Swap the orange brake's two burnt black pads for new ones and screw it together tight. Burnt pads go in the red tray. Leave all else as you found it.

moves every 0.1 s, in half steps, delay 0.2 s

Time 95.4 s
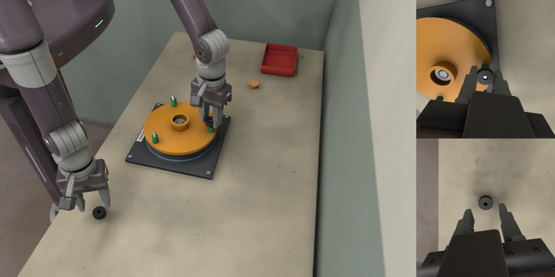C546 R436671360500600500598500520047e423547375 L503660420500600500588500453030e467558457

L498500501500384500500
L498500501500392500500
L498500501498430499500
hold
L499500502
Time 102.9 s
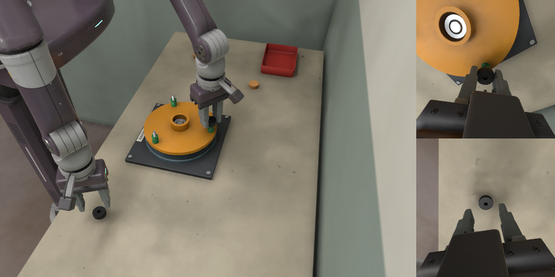C546 R436671360500600500598500520047e423547375 L503660420500600500584500554030e466558457

L499498502498616499500
L498498501498616499500
L498498501500616500500
L499498502501616498500
L499498504500614500500
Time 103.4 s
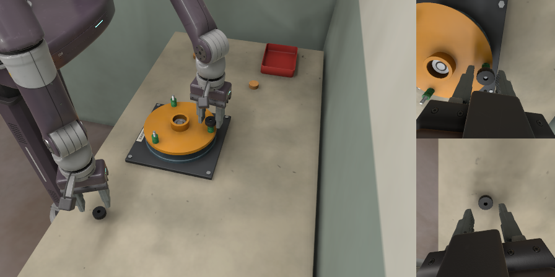C546 R436671360500600500598500520047e423547375 L503661420500600499588500453041e466558458

L499498504500614500500
L499498502500616500500
L499498502500616500500
L497498503500616500500
L497498503498614499500
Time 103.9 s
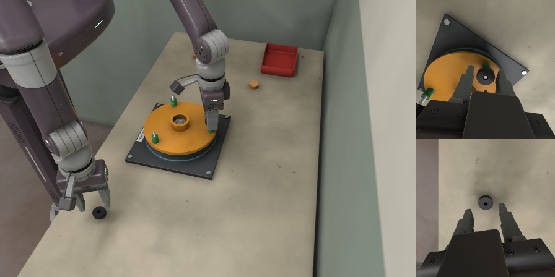C546 R436671360500600500598500520047e423547375 L503661420500600500504500400041e466558457

L499498502498616499500
L499498502501614498500
L499498504501616498500
L497498503500614500500
L499498502500616500500
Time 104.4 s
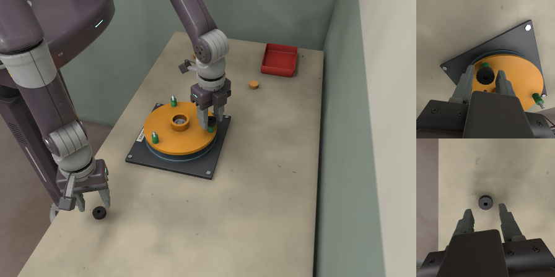C546 R436671360500600500598500520047e423547375 L503661420500600500416500446041e466558458

L499498502501616498500
L499500504501616498500
L497498503500616500500
L499498502500614500500
L499498502500616500500
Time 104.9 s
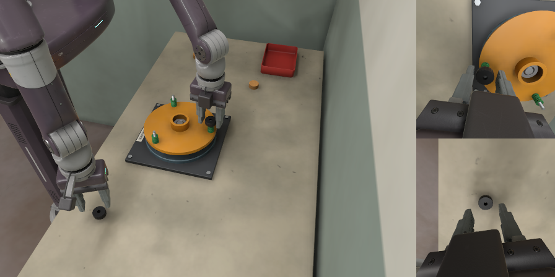C546 R436671360500600500598500520047e423547375 L503661420500600500411500546041e466558457

L499498504500616500500
L497498503498616499500
L497498503498614499500
L499498502500614500500
L499498502501608498500
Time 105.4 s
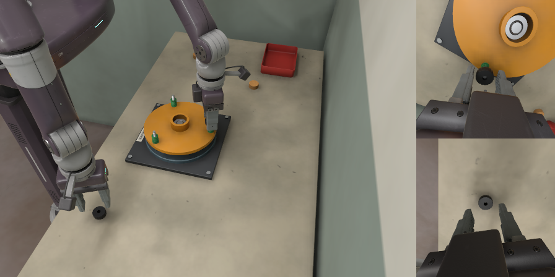C546 R436671360500600500598500520047e423547375 L503661420500600500495500600041e466558458

L499498502498570499500
hold
L499498502500504500500
hold
hold
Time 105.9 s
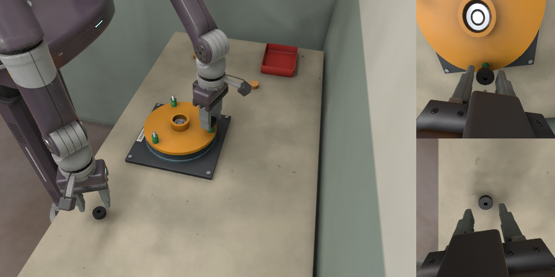C546 R436671360500600500598500520047e423547375 L503660419500600499554501584041e466558458

L499498504500452500460
L499498504500406500500
L499498504500386500500
L499498504500386500500
L499498504500384500500
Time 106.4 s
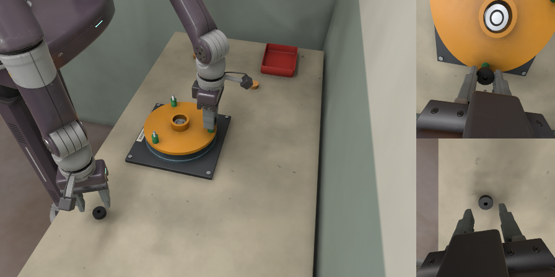C546 R436671360500600500598500520047e423547375 L503661419500600500515500599031e466558457

L499498504500384500500
L499498504500384500500
L499498504500384500500
L499498504500386500500
L499498504500386500500
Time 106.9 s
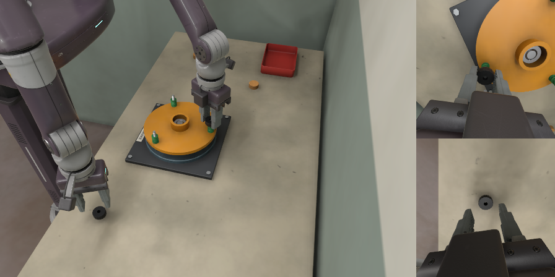C546 R436671360500600500598500520047e423547375 L503660419500600500422500562031e466558457

L499500504500384500500
L499500504500384500500
L499500504500384500500
L497500503499386502500
L497500503499384502500
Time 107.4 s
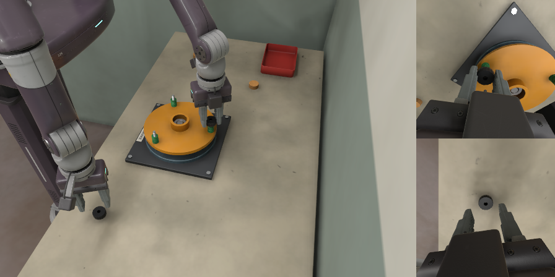C546 R436671360500600500598500520047e423547375 L503660419500600500403500474031e466558457

L497500503500384500500
L497500503500384500500
L497500503498386501500
L497500503498386499500
L497500503500384500500
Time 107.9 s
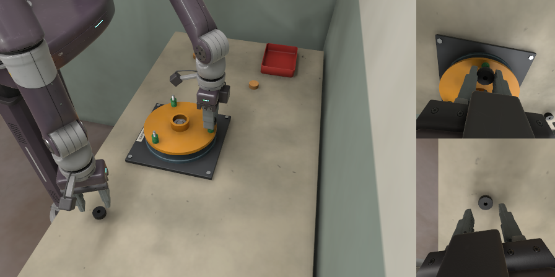C546 R436671360500600500598500520047e423547375 L503660419500600500484500401031e466558457

L497500503499384502500
L497500503498384501500
L497500503500384500500
L497500503500384500500
L497500503500384500500
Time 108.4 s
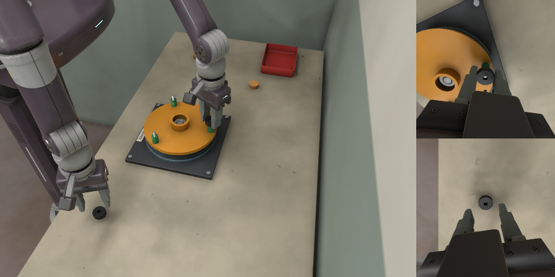C546 R436671360500600500598500520047e423547375 L503660419500600500577500436031e466558458

L497500503500386500500
L497500503500386500500
L497500503500392500500
L497500503500430500500
hold
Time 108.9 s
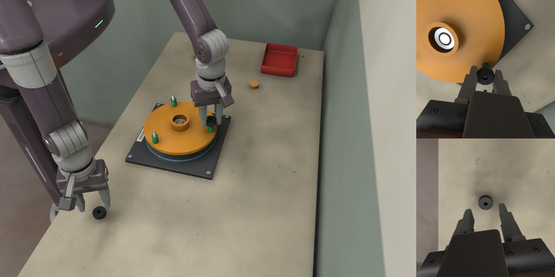C546 R436671360500600500598500520047e423547375 L503660419500600500597500524031e466558457

hold
L499500504500500500500
L499500504500508500510
L499500504500546500500
L499500504498588499500
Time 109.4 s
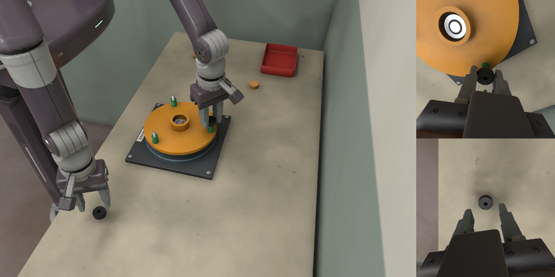C546 R436671360500600500598500520047e423547375 L503660419500600500585500553031e466558457

L499498502498612499500
L498498501500616500500
L498496499500616500500
L499498502500614500500
L499498502500616500500
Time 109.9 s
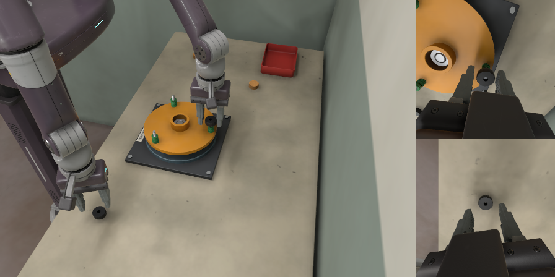C546 R436671360500600500598500520047e423547375 L503661420500600500596500473041e466558458

L499498504500614500500
L499498504498614499500
L499498504498614499500
L499498502500614500500
L499498502501614498500
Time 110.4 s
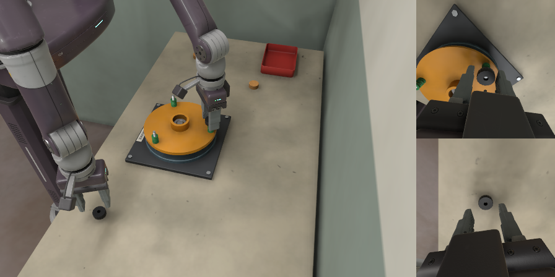C546 R436671360500600500598500520047e423547375 L503661420500600500535500406041e466558458

L498498501501616498500
L498498501500614500500
L499498502500616500500
L499498504500614500500
L499498504500616500500
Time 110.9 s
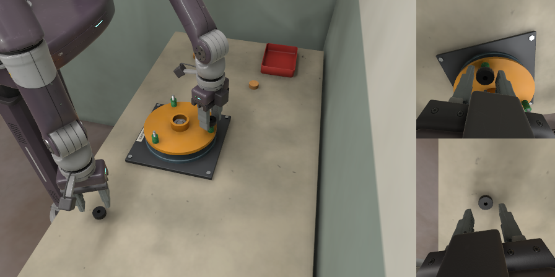C546 R436671360500600500598500520047e423547375 L503661419500600500429500429041e466558458

L499498504500616500500
L499498502498614499500
L498498501498614499500
L499498502501614498500
L499498504501616498500
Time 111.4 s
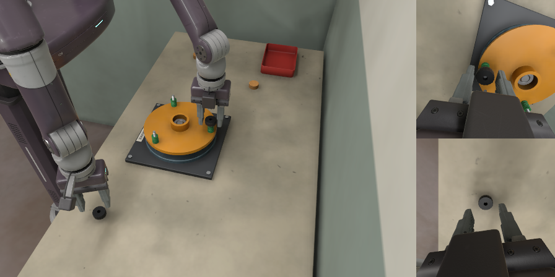C546 R436671360500600500598500520047e423547375 L503661420499600500401499515041e466559458

L499498504500616500500
L499498502500616500500
L499498502498614499500
L498498501498614499500
L497498503499614498500
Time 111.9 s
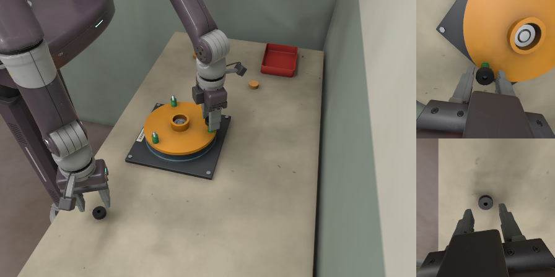C546 R436671360500600500598500520047e423547375 L503661419500600500473500596041e466559458

L499498504501606498500
L499498502500570500500
L499498502
hold
hold
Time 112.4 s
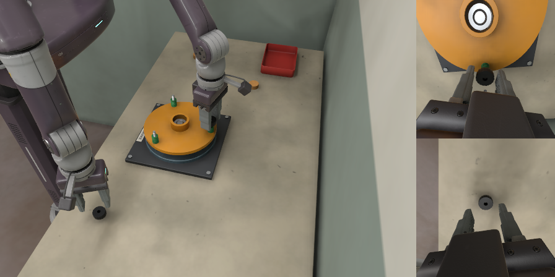C546 R436671360500600500598500520047e423547375 L503661419500600500552500585041e466559458

L497498503500454500460
L498498501500408500500
L499498502500386500500
L499498504500384500500
L499498504500386500500
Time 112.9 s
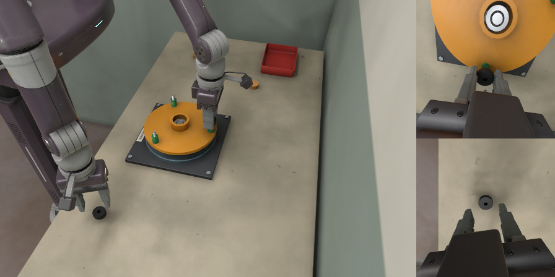C546 R436671360500600500598500520047e423547375 L503661419500600500524500597031e466559458

L499498504500384500500
L499498504500384500500
L499498504500384500500
L498498506500386500500
L498498506499384502500
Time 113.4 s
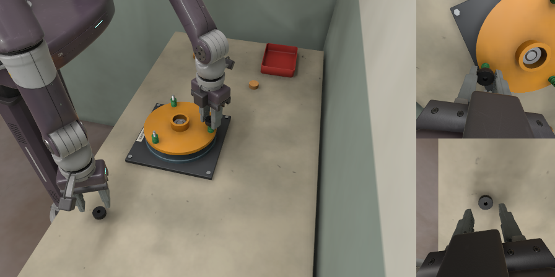C546 R436671360500600500598500520047e423547375 L503661419500600500428500569031e466558458

L498498506499384502500
L498498506499386502500
L498498506499384502500
L496500505499384502500
L496500505499384502500
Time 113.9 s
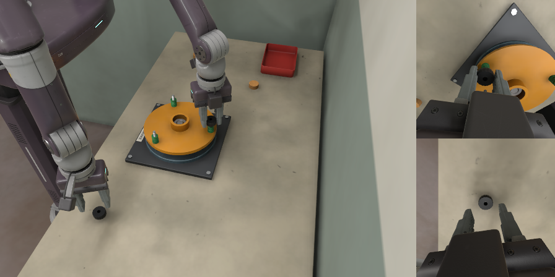C546 R436671360500600500598500520047e423547375 L503660419500600500407500463031e466558458

L496500505499386502500
L496500505499386502500
L496500505499384502500
L496500505498384501500
L497500503498386501500
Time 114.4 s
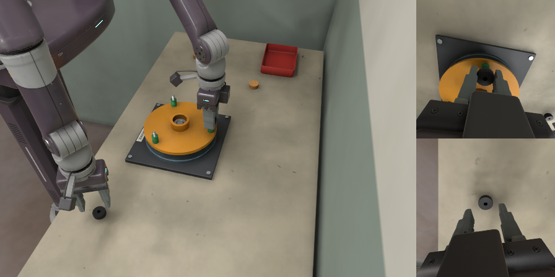C546 R436671360500600500598500520047e423547375 L503660419500600500485500401031e466558457

L497500503498386501500
L497500503498386501500
L497500503500384500500
L497500503500386500500
L498500501500384500500
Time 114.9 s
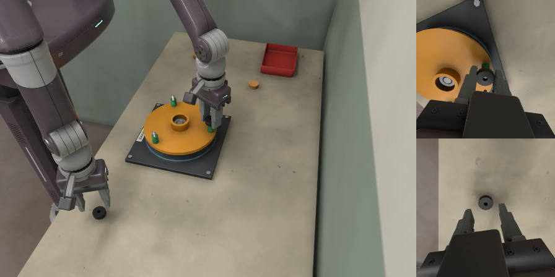C546 R436671360500600500598500520047e423547375 L503660420500600499570500429031e466558458

L498500501499384502500
L498500501500384500500
L499498502500392500500
L499494504500430500500
L499490502
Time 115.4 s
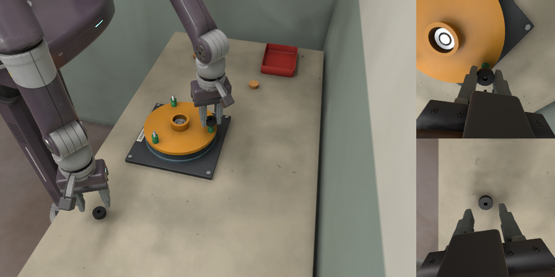C546 R436671360500600500598500520047e423547375 L503660420500600500597500525031e466558458

hold
hold
hold
R519486520500514500487 L499480504
R542476541500526500500 L499462504
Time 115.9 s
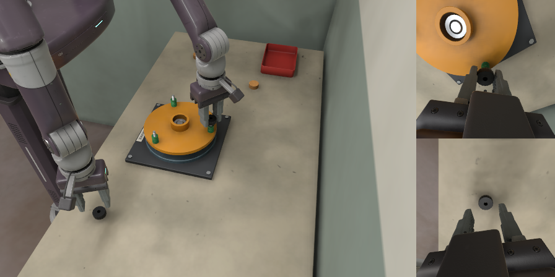C546 R436671360500600500598500520047e423547375 L503659420500600500585500553031e466558458

R562468559500532500500 L500456506
R572466568500532500500e529482566 L505462512498502499500
R577466572500534500500e529484568 L519472530500512500500
R577468574500534500500e530486563 L530482550500526500500
R581468573501534498500e533488559 L541494561500532500500
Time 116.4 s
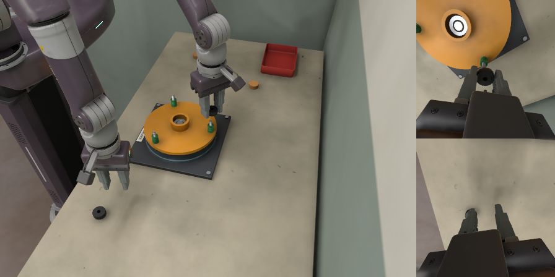C546 R448666370500600499600500499034e429543385 L504652420500600499585500552031e465552460

R583472575501534498500e532494557 L545512569500534500500
R581476575502532499500e531500552 L547522569500532500500
R581476575502532499500e531506550 L545524569501532498500
R581480575500534500500e532512549 L544530566501534498500
R583482575500534500500e534516549 L542536566501534498500
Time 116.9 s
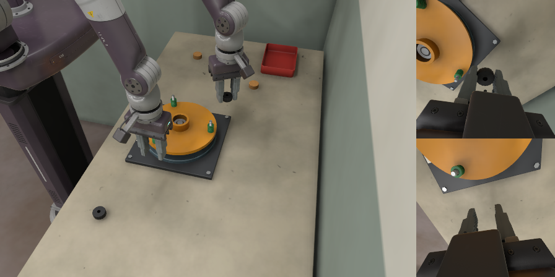C546 R469658389500600499595500469034e437540401 L514652435499600499596501528031e471552468

R583486575501534498500 L540540563500532500500
R583488575502532499500 L538544558500532500500
R579494572502532499500 L535552553501534498500
R573500566501534498500 L530560548501534498500
R558506554501534498500 L521564535501532498500
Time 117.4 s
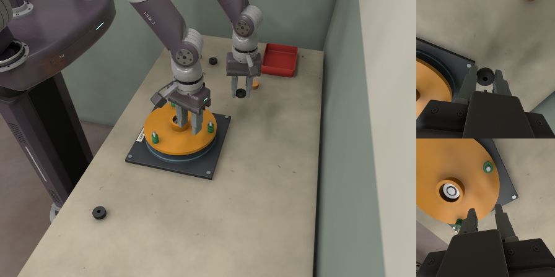C546 R493654410499600499580500440034e445545414 L527664453499600499600501495031e480560477

R541506539501530498500 L512564522501530498500
R520504518501520498500 L504552509501520498500
R505500505 L498538501
L496524499
L496516499
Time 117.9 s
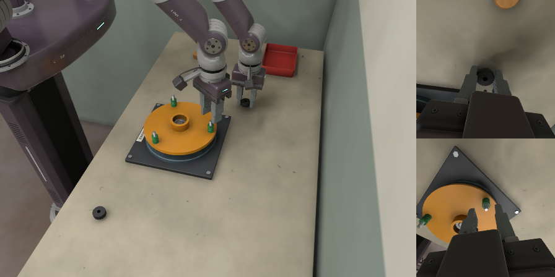C546 R505655420499600499563500423034e452553421 L532680460499600499596500471031e485574480

L498508499
hold
hold
hold
hold
R501498498
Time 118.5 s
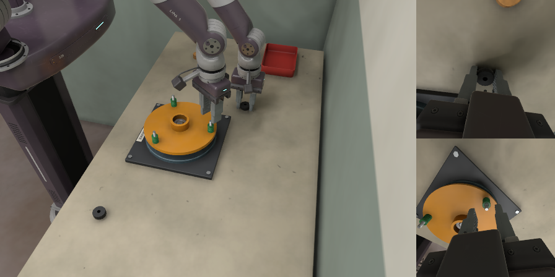C546 R504655420500600499564500423034e452553421 L531682460500600500596500471031e485578480

hold
hold
hold
R498520499 L498506499500500500516
R497542497
R497552497
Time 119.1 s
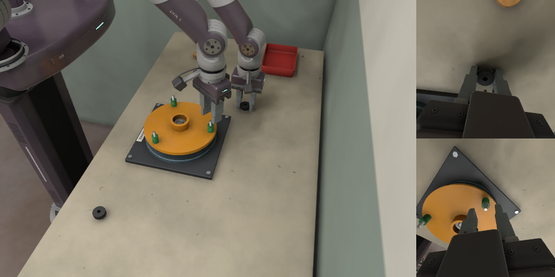C546 R505656420500600499564499423034e452553421 L531682460500600500596500471031e485578480

R498546499
R498534501
R498518499
R498504499
R498500499
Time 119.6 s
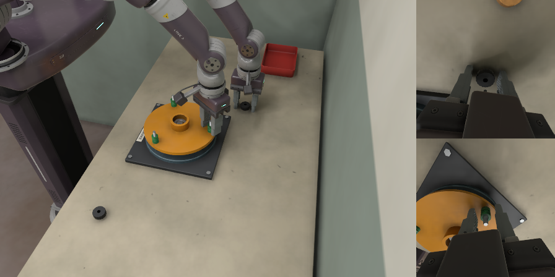C546 R504667419500600499564500423034e454561421 L531683460500600500596500471046e485578480

hold
R498498499500500500466
hold
R498500499
hold
hold
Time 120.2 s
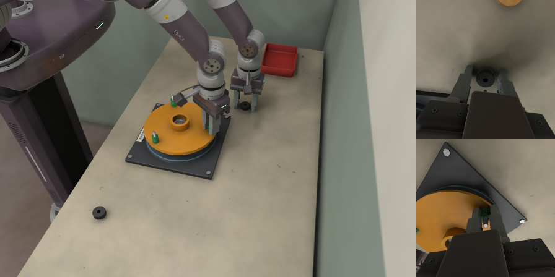C546 R504667419500600499564500423018e454562420 L531683460500600500596500471046e485578480

hold
R498480499
R498458499
R500438500
R498430499 L498492499
R497440497 L500466500
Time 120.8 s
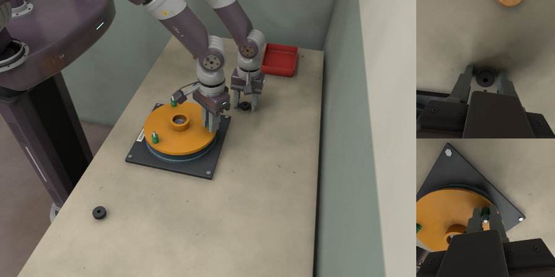C546 R504665419500600499564500423017e454558420 L531683460500600500596500471046e485578480

R490454491500502500500 L496434499500502500500
R471464471500514500500 L480416496500514500500
R451468447500528500500 L459414491500526500487
R437480428500536500500 L438426485500532500500
R431492420499538502500 L421440480500536500500
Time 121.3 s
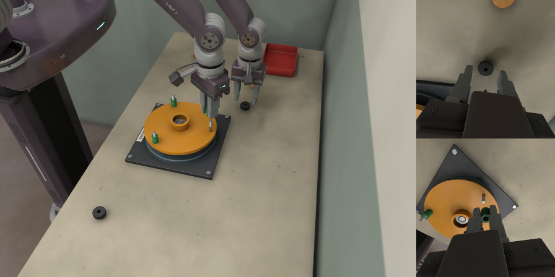C546 R502650417500600499560499420017e449547419 L530672459500600500595500468047e483568480

R432502418499538502500 L410456479501536502500
R432506416500538500500 L406464480501536502500
R430510418500538500500 L402472479501534502500
R430512418500538500500 L400478478499534502500
R432516418498538501500 L398484478499536502500
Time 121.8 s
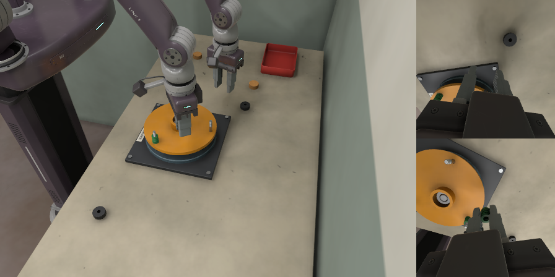C546 R487648399500600500534500406017e440539407 L513659456500600500582499443034e472548477

R432518418498538501500 L400490478499536502500
R434520419498538501500 L404496479499536502500
R433524421498538499500 L414500482499534502500
R433528421498538499500 L431504487502534501500
R432530423499538502500 L450506492502532501500
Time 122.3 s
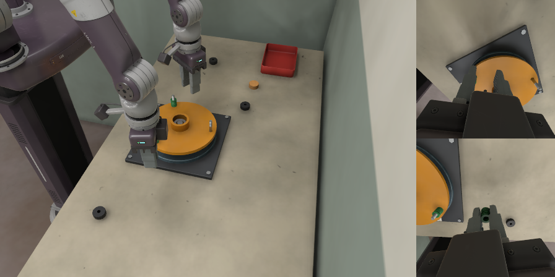C546 R468653375500600500497500400017e433538394 L486655449501600499558499419034e459538473

R434534423499538502500 L472504496499522502500
R438538424498538501500
R440546427498538501500
R442554434498536499500
R453566445498538499500
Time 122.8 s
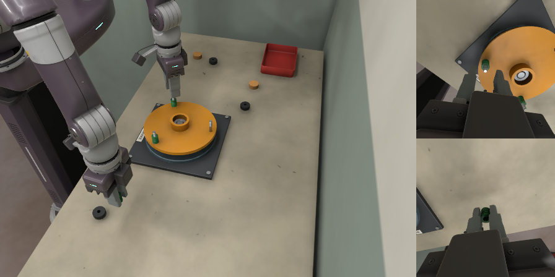C546 R452660357500600501467501406017e426543379 L475656447500600500539500408034e454537470

R465572461498536501500
R481562480498522501500
R493544494
R499526502
R499518504
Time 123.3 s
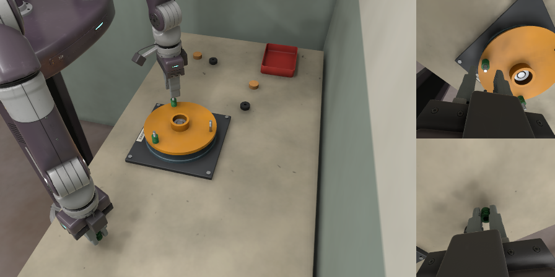C546 R440676342499600501439500421017e422558366 L475656447500600500539500408034e454537470

L497498503
R499502502
hold
hold
hold
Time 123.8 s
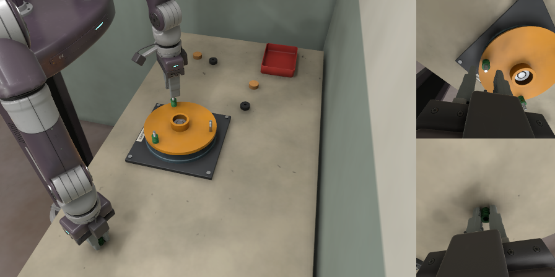C546 R440682342500600500438500422017e423561365 L475656447500600500539500408034e454537470

hold
R499502502498500499517 L500520500
L500540500
L498548499
L498544501
L497530503
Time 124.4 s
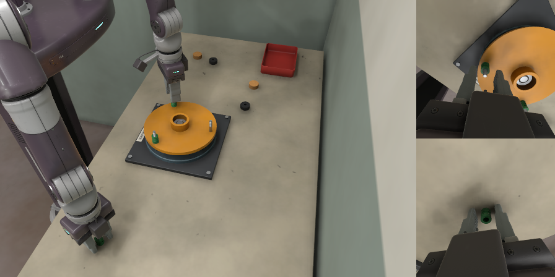C546 R440683342500600499438499422034e423562366 L475661447499600500539500408034e455540468

L499516504
L499506502
hold
hold
L499498502500500500466
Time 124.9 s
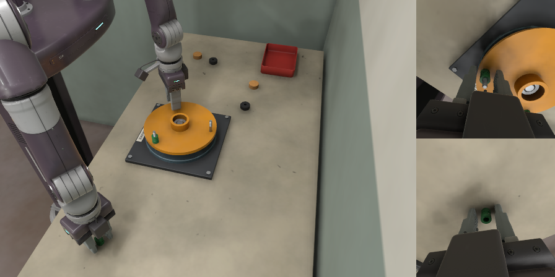C546 R440682342500600499438499422034e423562366 L475667447500600500539500408034e457546466

hold
hold
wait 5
R499496504
hold
hold
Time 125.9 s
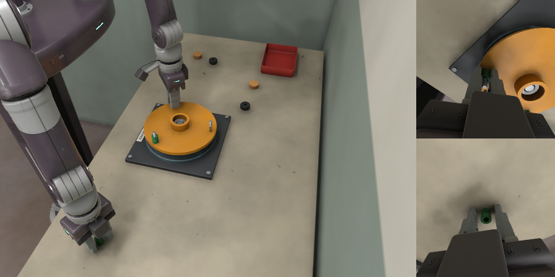C546 R440683342500600499438499422034e423562366 L475667447500600500539500408017e457546466

hold
R497464503 L499480504
R498432506 L499458504
R507412521500496500500 L499438502
R513414541502492501500 L499430502
